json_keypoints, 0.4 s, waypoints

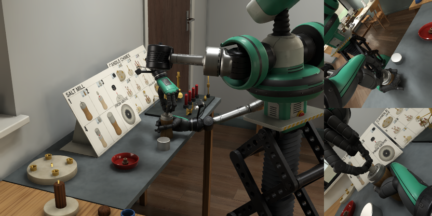R 426 284 65, 2 100 -10, 100 -1 4, 0, tips 16 35 121, 21 57 123, 5 40 115, -12 51 120, -27 93 108. L 423 246 141, 0 -1 -100, 100 1 0, 19, tips 15 -30 124, 24 -63 125, 6 -65 125, -10 -43 56, -22 -42 51. Base. Camera -1098 1409 899, 75 -56 -37, -60 -80 0
{"right": {"points": [424.0, 164.6, 76.8, 416.2, 284.1, 64.6, 436.2, 283.9, 65.5], "thumb": [15.6, 35.4, 120.9], "index": [21.3, 57.3, 122.9], "middle": [5.0, 39.7, 115.0], "ring": [-11.5, 50.6, 119.6], "little": [-27.1, 93.1, 107.7]}, "left": {"points": [424.0, 246.3, 261.1, 442.9, 246.0, 141.0, 404.0, 245.4, 141.2], "thumb": [14.7, -30.3, 124.3], "index": [23.7, -63.3, 125.1], "middle": [6.4, -65.2, 125.4], "ring": [-10.0, -43.3, 55.7], "little": [-21.7, -41.7, 51.3]}, "base": [0.0, 0.0, 0.000]}

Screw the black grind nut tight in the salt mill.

{"right": {"points": [424.3, 165.3, 77.8, 416.5, 284.8, 64.7, 436.5, 284.5, 65.7], "thumb": [16.8, 63.6, 109.6], "index": [20.3, 43.4, 118.2], "middle": [5.0, 38.3, 113.7], "ring": [-11.5, 49.8, 119.3], "little": [-26.9, 95.2, 106.5]}, "left": {"points": [422.9, 246.0, 261.4, 441.9, 257.9, 141.4, 404.4, 234.5, 141.3], "thumb": [15.2, -27.1, 124.5], "index": [23.9, -66.4, 125.4], "middle": [6.5, -68.3, 124.8], "ring": [-10.1, -43.6, 55.4], "little": [-21.2, -40.9, 51.7]}}
